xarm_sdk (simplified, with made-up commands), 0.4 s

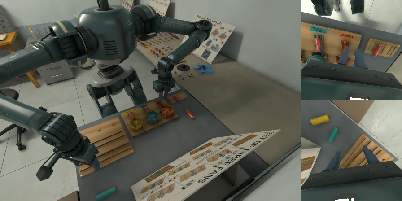R 425 -388 92, 0 0 -100, -83 -55 0, 67. L 334 90 42, -1 -1 -100, 28 96 -1, 21. Base. Camera 730 -356 592, -54 48 -69, 67 74 -2
right.set_servo_cartesian([425.4, -388.1, 92.5, -179.8, -0.1, -56.3])
right.set_gripper_position(515)
left.set_servo_cartesian([333.6, 89.8, 42.1, -179.2, -0.2, 163.7])
left.set_gripper_position(160)
base.move(0.0, 0.0, 0.0)

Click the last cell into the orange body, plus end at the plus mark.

right.set_servo_cartesian([425.5, -387.9, 92.7, -179.8, -0.1, -56.3])
left.set_servo_cartesian([351.6, 171.4, 40.4, -179.6, 0.1, 163.2])
base.move(-0.1, 0.0, 0.0)
